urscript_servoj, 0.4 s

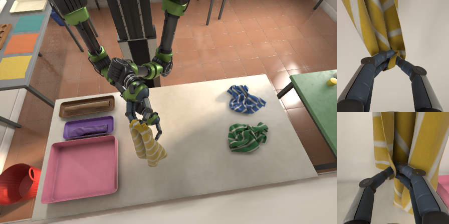R joints -32 -6 97 61 -9 31, 593 34 285, 100 1 -7, 1 -100 0, 0, tips 0 -6 146, 12 5 147, -12 4 148. L joints -43 15 120 -84 -82 -72, 597 13 536, 96 1 -27, 9 93 35, 0, tips 0 5 146, 12 -5 148, -12 -8 147. Torso joints 765. Base. Camera 822 88 1057, -44 5 -90, 14 99 -1
servoj([-0.5644, -0.1054, 1.7014, 1.0725, -0.1615, 0.5413]) # right
rq_move(255) # right
set_thumb([0.000, -0.006, 0.146]) # right
set_index([0.012, 0.005, 0.147]) # right
set_middle([-0.012, 0.004, 0.148]) # right
servoj([-0.7535, 0.2638, 2.0984, -1.4642, -1.4379, -1.2520]) # left
rq_move(255) # left
set_thumb([0.000, 0.005, 0.146]) # left
set_index([0.012, -0.005, 0.148]) # left
set_middle([-0.012, -0.008, 0.147]) # left
set_torso([0.765])
set_base([0.000, 0.000, 0.0000])

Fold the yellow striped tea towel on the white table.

servoj([-0.4844, -0.1548, 1.8028, 0.8506, -0.3420, 0.6277]) # right
rq_move(254) # right
set_thumb([0.000, 0.013, 0.136]) # right
set_index([0.012, -0.010, 0.139]) # right
set_middle([-0.012, -0.012, 0.139]) # right
servoj([-0.6788, 0.2383, 2.1886, -1.3026, -1.4337, -1.2435]) # left
set_thumb([0.000, -0.011, 0.137]) # left
set_index([0.012, 0.011, 0.140]) # left
set_middle([-0.012, 0.005, 0.141]) # left
set_base([0.000, 0.000, 0.0001])
